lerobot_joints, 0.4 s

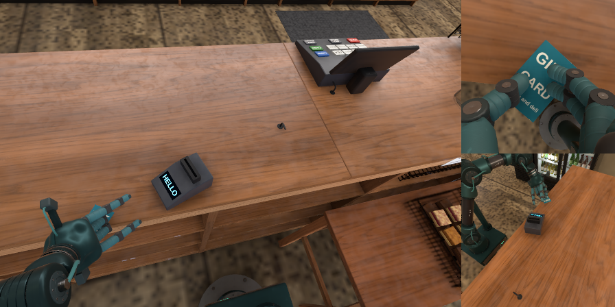R joints -71 21 77 65 51 88, 405 453 23, 59 -4 -80, 13 -98 14, 18, tips 0 -19 144, 35 102 129, 12 17 146, -12 17 146, -35 102 129. Camera 213 250 654, 44 -24 -86, -24 -96 15
{"j1.pos": -71.2, "j2.pos": 21.4, "j3.pos": 76.6, "j4.pos": 65.1, "j5.pos": 50.7, "j6.pos": 88.3, "grip.pos": 14, "thumb_x.pos": 0.0, "thumb_y.pos": -19.2, "thumb_z.pos": 143.8, "index_x.pos": 34.5, "index_y.pos": 102.1, "index_z.pos": 129.1, "middle_x.pos": 11.5, "middle_y.pos": 17.4, "middle_z.pos": 146.3, "ring_x.pos": -11.5, "ring_y.pos": 16.5, "ring_z.pos": 145.6, "little_x.pos": -34.5, "little_y.pos": 102.1, "little_z.pos": 129.1}

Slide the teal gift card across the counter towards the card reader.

{"j1.pos": -71.0, "j2.pos": 21.0, "j3.pos": 75.9, "j4.pos": 65.0, "j5.pos": 51.5, "j6.pos": 85.5, "grip.pos": 21, "thumb_x.pos": 0.0, "thumb_y.pos": -25.3, "thumb_z.pos": 145.8, "index_x.pos": 34.5, "index_y.pos": 102.3, "index_z.pos": 128.4, "middle_x.pos": 11.5, "middle_y.pos": 17.8, "middle_z.pos": 146.2, "ring_x.pos": -11.5, "ring_y.pos": 21.0, "ring_z.pos": 147.5, "little_x.pos": -34.5, "little_y.pos": 102.3, "little_z.pos": 128.4}
